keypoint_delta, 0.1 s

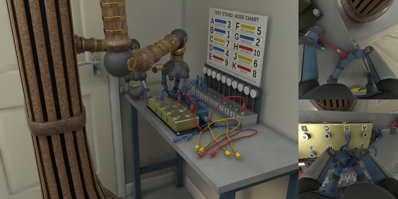R 104 549 1412, -7 99 14, 38 -11 92, 8, tips 0 -14 178, 13 1 179, 0 14 179, -14 0 179. L -83 639 1601, 5 100 -6, -76 0 -65, 0, tips 0 8 161, 111 0 179, 0 -10 162, -128 3 172. Camera 1485, -1 38 93, 100 3 0

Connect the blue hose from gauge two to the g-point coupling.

R500500500502498508496500493t500495497i499499493m500499493r502500494 L504504496494500507494500507t500501500i500500499m500499500r501500500
